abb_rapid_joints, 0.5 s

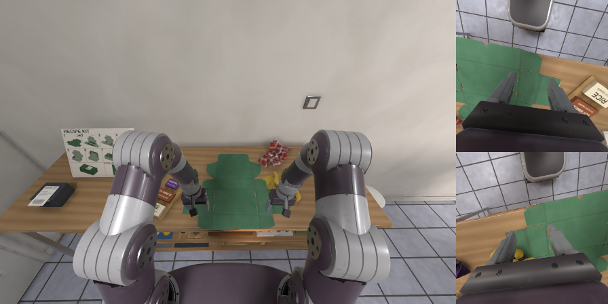R joints 6 22 26 112 9 21 -16, 384 -214 986, -1 6 -100, -1 100 6, 66. L joints -8 20 29 110 10 21 -2, 385 129 988, 0 -6 -100, 0 100 -6, 66. Torso joints 799. Base. Camera 26 -4 1680, 72 0 -69, 0 -100 0
T_ROB_R: MoveAbsJ [6.5,21.5,25.8,112.4,9.4,21.2,-15.9], vmax, fine, tool0;
T_ROB_R: g_MoveTo 66.0;
T_ROB_L: MoveAbsJ [-7.6,19.9,28.5,110.3,10.3,21.2,-2.0], vmax, fine, tool0;
T_ROB_L: g_MoveTo 66.0;
Set_torso [799.4];
Set_base [0.0,0.0,0.0];

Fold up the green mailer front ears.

T_ROB_R: MoveAbsJ [6.7,21.6,25.9,112.3,9.5,21.2,-16.2], vmax, fine, tool0;
T_ROB_L: MoveAbsJ [-7.8,20.0,28.4,110.2,10.1,21.2,-1.6], vmax, fine, tool0;
Set_base [5.6,-15.0,1.5];
